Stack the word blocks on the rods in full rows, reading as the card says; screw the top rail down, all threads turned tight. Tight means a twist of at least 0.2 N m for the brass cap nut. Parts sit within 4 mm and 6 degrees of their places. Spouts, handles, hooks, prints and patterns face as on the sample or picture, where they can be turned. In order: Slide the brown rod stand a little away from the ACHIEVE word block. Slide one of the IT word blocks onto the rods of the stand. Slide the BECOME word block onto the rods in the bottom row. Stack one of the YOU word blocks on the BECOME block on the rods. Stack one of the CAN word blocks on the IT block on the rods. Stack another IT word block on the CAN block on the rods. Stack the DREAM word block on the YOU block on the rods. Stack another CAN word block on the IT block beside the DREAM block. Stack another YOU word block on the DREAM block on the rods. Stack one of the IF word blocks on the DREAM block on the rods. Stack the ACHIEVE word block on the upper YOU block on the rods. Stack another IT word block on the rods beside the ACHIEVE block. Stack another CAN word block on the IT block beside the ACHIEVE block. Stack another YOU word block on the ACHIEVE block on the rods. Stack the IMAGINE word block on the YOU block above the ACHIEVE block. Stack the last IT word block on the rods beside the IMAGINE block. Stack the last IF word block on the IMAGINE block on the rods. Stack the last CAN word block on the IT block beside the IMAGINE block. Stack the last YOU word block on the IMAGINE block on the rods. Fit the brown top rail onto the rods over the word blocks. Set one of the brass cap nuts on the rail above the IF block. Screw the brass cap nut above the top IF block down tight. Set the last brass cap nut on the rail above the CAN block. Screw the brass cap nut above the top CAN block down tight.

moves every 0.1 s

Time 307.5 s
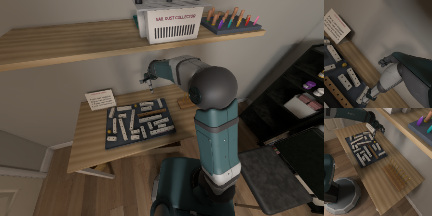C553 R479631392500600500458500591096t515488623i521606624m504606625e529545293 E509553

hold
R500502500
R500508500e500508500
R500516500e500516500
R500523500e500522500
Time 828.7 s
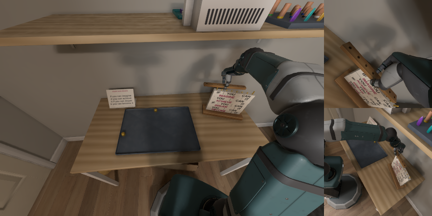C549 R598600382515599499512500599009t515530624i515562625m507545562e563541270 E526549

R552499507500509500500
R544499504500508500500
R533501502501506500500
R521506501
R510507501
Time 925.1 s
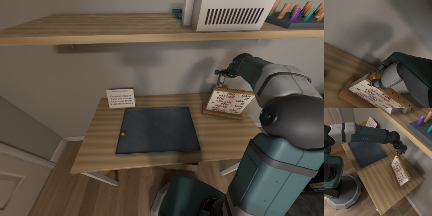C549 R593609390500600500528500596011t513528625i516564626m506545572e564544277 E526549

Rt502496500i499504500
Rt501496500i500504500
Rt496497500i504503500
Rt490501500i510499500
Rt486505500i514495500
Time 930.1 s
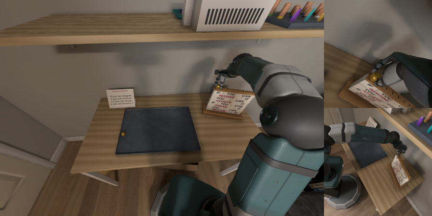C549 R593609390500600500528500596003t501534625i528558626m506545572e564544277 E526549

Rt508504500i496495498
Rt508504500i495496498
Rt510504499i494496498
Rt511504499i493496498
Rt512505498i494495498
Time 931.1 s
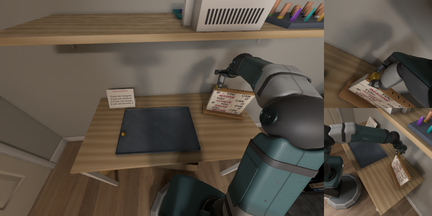C549 R593609390500600500528500596014t514526625i515566626m506545572e564544277 E526549

Rt498497500i503503500
Rt491500500i509500500
Rt486504500i513496500
Rt486507500i513493500
Rt493508499i507493499
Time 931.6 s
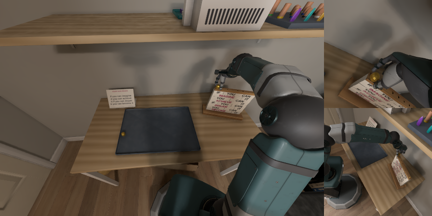C549 R593609390500600500528500596011t499528625i530563627m506545572e564544277 E526549

Rt500509500i500492499
Rt506510499i495491498
Rt507509499i495491498
Rt507505500i496495499
Rt508504500
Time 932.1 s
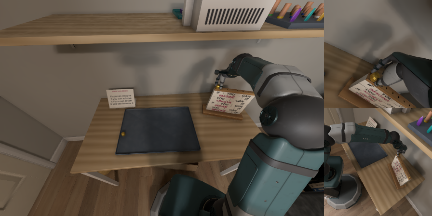C549 R593609390500600500528500596002t501534625i528558626m506545572e564544277 E526549

Rt508503500i495496498
Rt509503499i494496498
Rt510504499i493496498
Rt511505499i493495498
Rt511506498i494494497
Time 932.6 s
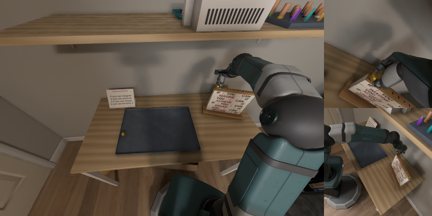C549 R592609391500600500528500596010t507529625i519563627m506545572e564544277 E526549

Rt511507498i496493498
Ri498493498
Rt504498500i498502500
Rt502495500i499505500
Rt499496500i501504500
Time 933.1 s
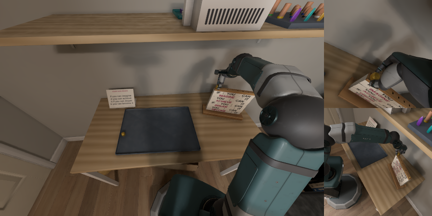C549 R593609390500600500528500596016t515525625i515567626m506545572e564544277 E526549

Rt493498500i506502500
Rt487503500i512497500
Rt486507500i514494500
Rt490508499i510492499
Rt498509499i503492499
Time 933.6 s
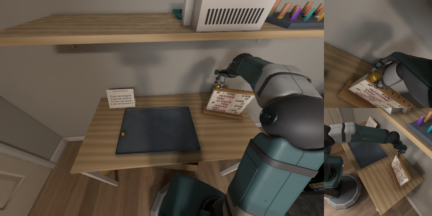C549 R593609390500600500528500596010t499529625i530563626m506545572e564544277 E526549

Rt504509499i496491498
Rt507509500i494491499
Rt507505500i495495499
Rt507504500
Rt508504500i496496498
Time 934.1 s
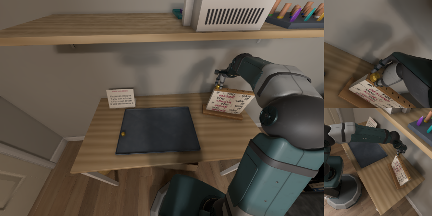C549 R593609391500600500528500596003t501534625i527558626m506545572e564544277 E526549

R501501500t509504500i495496498
Rt510504499i494496498
Rt512504499i494496498
Rt512505498i494495497
Rt511506498i495494498
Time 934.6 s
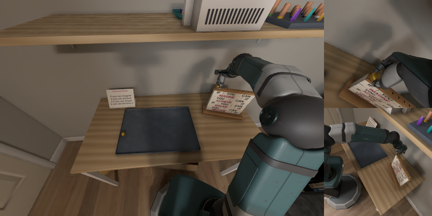C549 R593609391500600500528500596010t509529625i519563626m506545572e564544277 E526549

Rt509507498i496493498
Rt505499500i497501500
Rt504496500i498504500
Rt503496500i500505500
Rt497497500i504503500
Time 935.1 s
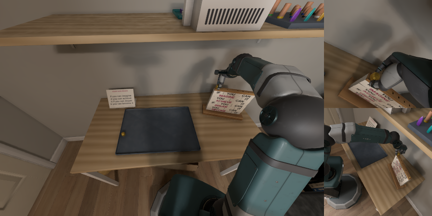C549 R593609391500600500528500596016t514525625i515567626m506545572e564544277 E526549

Rt490501500i510499500
Rt485505500i513495500
Rt487508500i512493500
Rt494508500i506493500
Rt502509500i499492499
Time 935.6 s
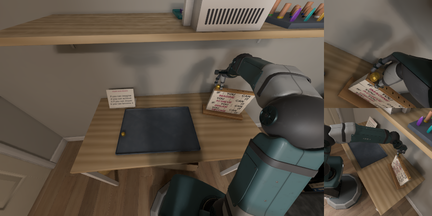C549 R593609391500600500528500596006t498532625i531560626m506545572e564544277 E526549

Rt507510499i495491498
Rt508506500i495493498
hold
Rt508504499i496495498
Rt508503499i495496498
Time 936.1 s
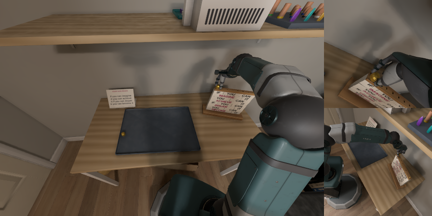C549 R593609391500600500528500596003t502534625i527559626m506545572e564544277 E526549

Rt510503499i494496498
Rt511504499i493496498
Rt512504499i494496498
Rt512505499i494495498
Rt511507499i495494498
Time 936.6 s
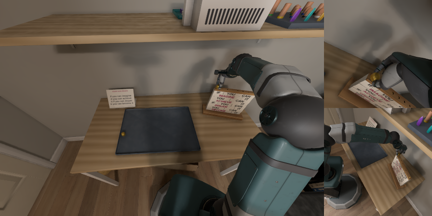C549 R592609391500600500528500596010t508529625i518563626m506545572e564544277 E526549

Rt507499500i496501500
Rt506497500i498503500
Rt505495500i500505500
Rt500497500i502503500
Rt493500500i508501500
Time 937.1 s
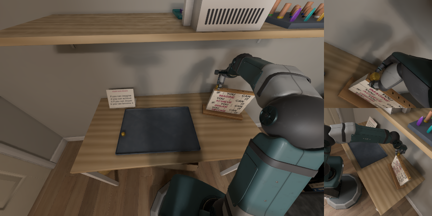C549 R593609391500600500528500596017t513524625i517568626m506545572e564544277 E526549

Rt486504500i512496500
Rt485507500i513493500
Rt491508500i508493500
Rt499509500i501492499
Rt506510499i496491498
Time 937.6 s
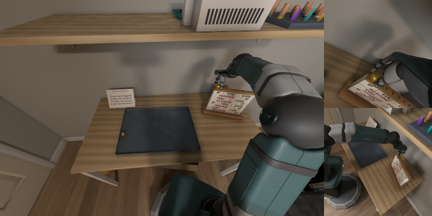C549 R593609391500600500528500596006t498532625i530560626m506545572e564544277 E526549

Rt508509499i495491498
Rt507505500i496495499
Rt507504500
Ri496495498
Rt507504500i496495498
Rt508504500i496496498
Rt509504499
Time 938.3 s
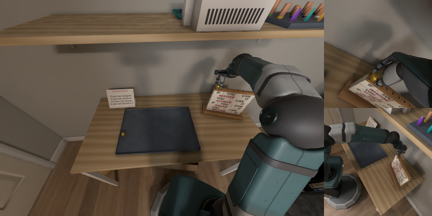C549 R592609391500600500528500596003t501534625i525559626m506545572e564544277 E526549

Ri497496498
Rt510504499i497496498
hold
Rt506504500i498496499
R501499499500501500500t503499501i500501500
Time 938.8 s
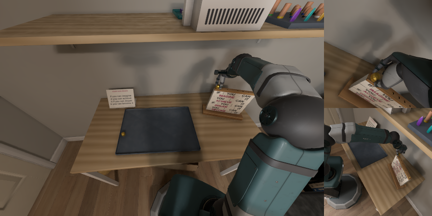C549 R592609391500600500528500596006t502532624i524560626m506545572e564544277 E526549

Rt501495501i502505500
Rt502495501i501505500
Rt505495500i498505500
Rt508495500i494504500
Rt509496500i491503500
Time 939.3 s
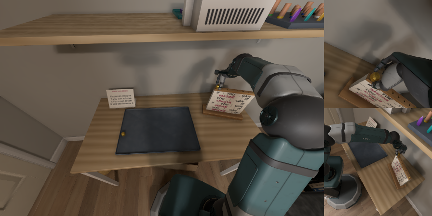C549 R593609390500600500528500596016t509525625i521567626m506545572e564544277 E526549

Rt499500500i501500500
Rt500501500i499501500m500500501
Rt504500499i497501499m500499502
Rt506499500m500499502
Ri497502500m500499502
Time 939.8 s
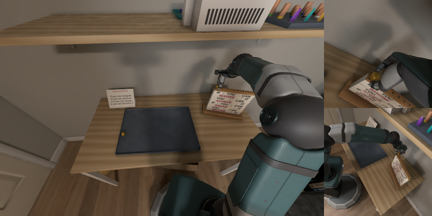C549 R593609390500600500528500596017t514524624i516569625m506544574e564544277 E526549

Rt501493501i499508502m499501505
Rt500482502i501519503m498509529
Rt501474501i503525501m497535547
Rt501474498i504521498m497559542
Ri505516497m499554522
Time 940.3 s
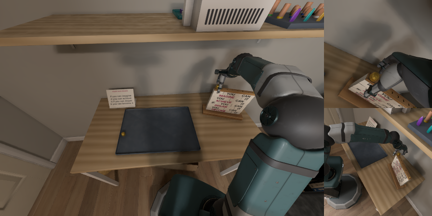C549 R593609390500600501528500596069t515499626i518594627m503572620e564544277 E526549

R500503501t500489497i503511497
Ri502507498
R500499500500500500500t500496499m501503499
R500499500500498498500t500511501i500491501m501494500
R499500500499491493500t500516501i500485501m500489500
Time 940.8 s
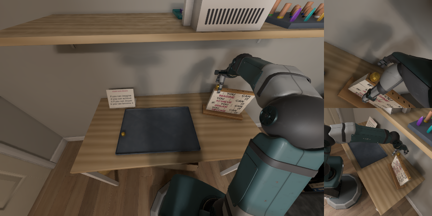C549 R593609390502600500526499597092t516495624i521599626m504602626e564544277 E526549

R497500499499484488500t500515501i500486501m500488500
R496500499499480485500t500511500i500489500m500489500
R496500500499479484500t500513500i500489500m500488500
R496501500499480485500t500513500i500490500m500488500
R497501499499483487500t500511500i500489500m500488500
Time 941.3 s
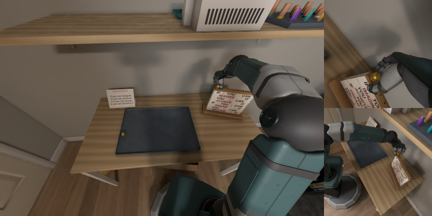C549 R592609390525597503494499600055t515514625i521582626m504585626e562543276 E526549

R498500499500490492500t500509500i500488500m500488500
Rt500507500i500494500m500488500
Rt500502500i500494500m500494500
Rt500503500m500496500
Rt500504499i500494499m500498499
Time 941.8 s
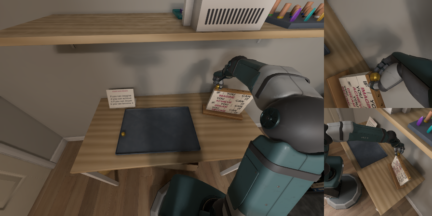C549 R592609390532595505485500599032t515523625i521569626m504571626e562543275 E526549

Rt500505500i500493500m500494500
Rt500511500i500494500m500488500
Rt500510500i500495500m500489500
Rt500499500i500496500m500494500
Rt500511497i500491498m500497498
Rt502524491i499484494m500493496
Rt503534486i499479491m501490495
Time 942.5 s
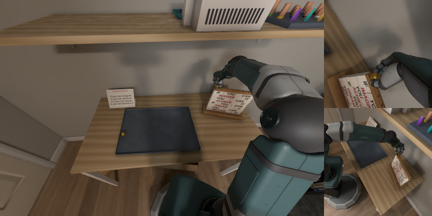C549 R592609390531595505485500599019t516528625i521562626m504562626e562543275 E526549

Rt503532486m501490495
Rt503534485i498477490m501488494
hold
Rt503533486m500488495
R502499500i503478491m501489495
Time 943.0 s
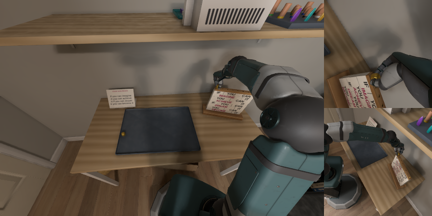C549 R591609390531595505485500599018t515529624i516562625m503561625e562543275 E526549

Rt504533487
R502499500500500500500t504531487i504479492
hold
Rt502530488i501481493m500490496
Rt501529489
Ri498482493m500491496
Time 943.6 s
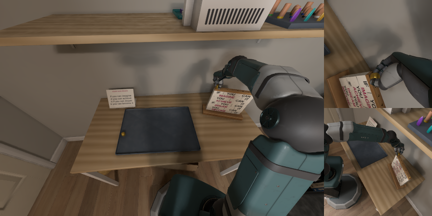C549 R592609390531595505485500599017t516530624i521562626m503561625e562543275 E526549

R501500500500503502500t502528489
R502499501499507506500
R502499501499510508500
R503499501500512509500
R503499500500513509500
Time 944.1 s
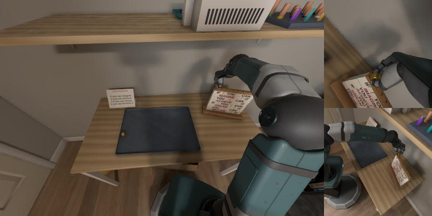C549 R592609390520598500500500600017t514530624i521561625m504562625e563544277 E526549

R503499500500513509500
R503499500500513509500
R503499500501513509500
R503499500502513509500
R503499499502514509500t507529489
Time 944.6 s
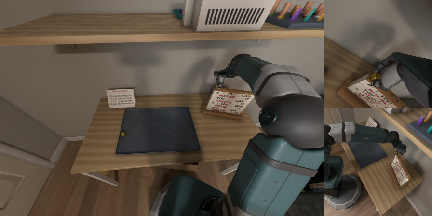C549 R592609391505600499520499598017t511530624i521561625m504562625e564544277 E526549

R503500499502514510500
R503500499502514509500t509529489m501490496
R503500499503513509500
R503500499504513509500
R503500498504513509500
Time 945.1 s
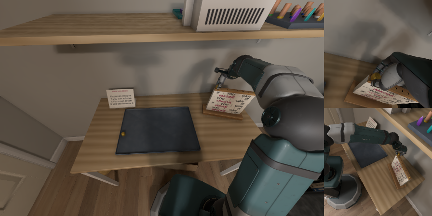C549 R592609391488599507545500589017t511530624i521561625m504562625e564544276 E526549

R503500498504513508500t511529489i499482493
R503500498505512508500
R502500498505512508500
R501500498504509506500
R501500499502505503500
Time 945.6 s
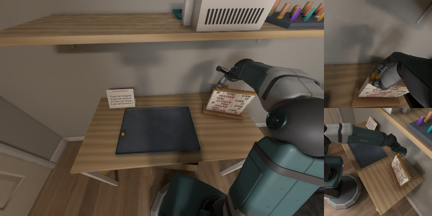C549 R593609390478596517561500579017t515530624i522561626m504562625e563542274 E526549

hold
hold
Rt505521493i498486495m500493498
Rt501506499i499496499m500498500
Rt499499500i500501500m500502500
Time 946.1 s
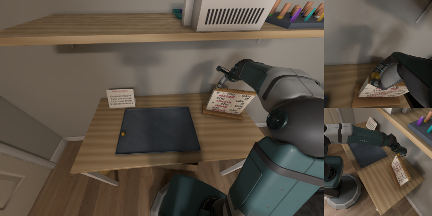C549 R593609390478596517561500579019t516529625i522562626m504562625e564542273 E526549

Rt499497500i501503500m500504500
Rt500495500i500506500m500506500
Rt500495499i500508499m500508500
Rt500497499i499505499m501506500
Rt500499500
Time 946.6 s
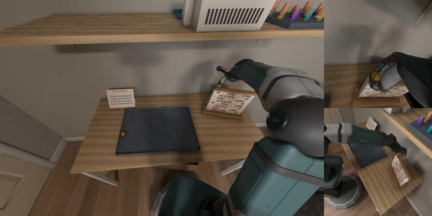C549 R593609390478596517561500579032t515523624i522570625m504571625e564542273 E526549

Rt500501500i499499500m500499500
hold
Rt500501500
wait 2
R499499500498493495500
R498499501496486489500
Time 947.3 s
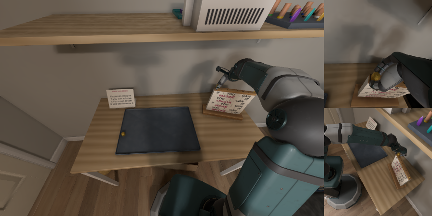C549 R592609390481597514556499583030t515524624i521569625m504569625e563542274 E526549

R498499502495482487500
R498500501495481486500
R498500501496481486500
R497500501496481486500
R497500501495481486500
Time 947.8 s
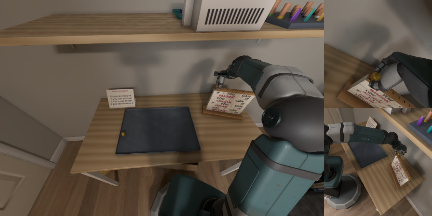C549 R592609390504600503524496597030t515524624i521569625m504569625e563543276 E526549

R497500501495481486500
R498500500496482487500
R498501500497485489500
R498500500498491494500
R499500500
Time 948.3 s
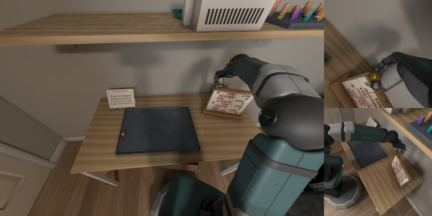C549 R592609390521598501499500600030t515524624i521569625m504569625e563544277 E526549

hold
R500500500500500500500
Rt500505500i500494500m500495500
Rt500511500i500489500m500489500
Rt500506500i500494500m500495501
Rt501507498i500497498m500500499
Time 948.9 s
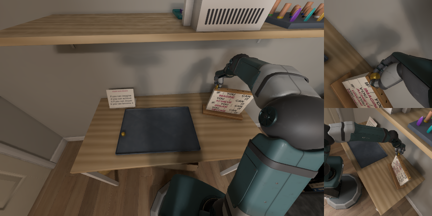C549 R592609390521598500499500600020t515528625i521563626m504563626e563544277 E526549

Rt502520492i499489495m501498497
Rt503532486i499481492m501493496
Rt503532486i499481492m501492496
Rt503532486i499478491m500490496
hold
hold
Rt504532486
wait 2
R501499501500504503500
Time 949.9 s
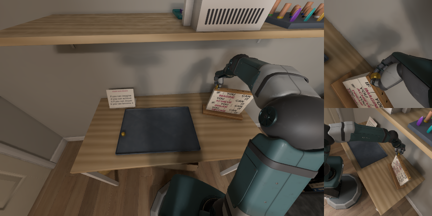C549 R592609390521598500499500600017t515531624i520562624m503563624e563544277 E526549

R502499501500507505500
R502499501501509506500
R502499501501509507500
R503499501501510507500
R503499501501510507500
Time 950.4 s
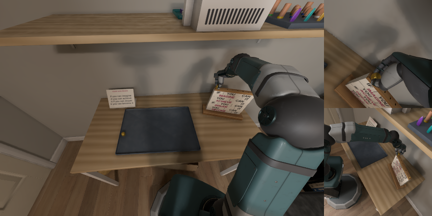C549 R592609390510599498513500599017t513530624i520562624m504563624e563544278 E526549

R503499500501510507500
R503499500502510506500t508533485i500481492m501491497
R503499500502510506500
R503499500502510506500
R503499500502510507500
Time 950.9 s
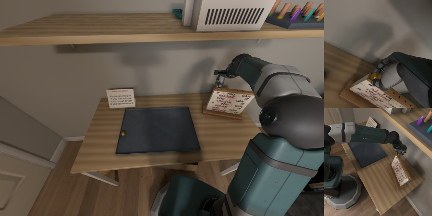C549 R592609390499600500529500596016t511531623i523561624m504563624e564544277 E526549

R503499500502510507500
R503499500503510506500t511532486m500489496
R503499500503510506500
R503499499503510506500t513532485
R503499500503509506500
